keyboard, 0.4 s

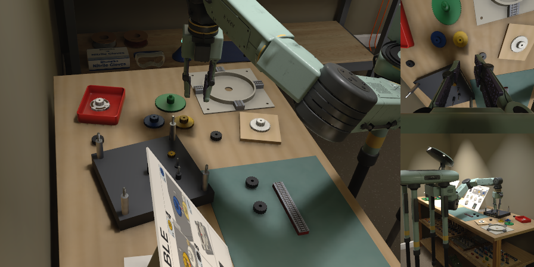R 36 574 866, -1 100 0, 100 1 3, 31. Base. Camera 703, 5 63 78, 100 -7 0

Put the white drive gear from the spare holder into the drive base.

> d86 f26 w15
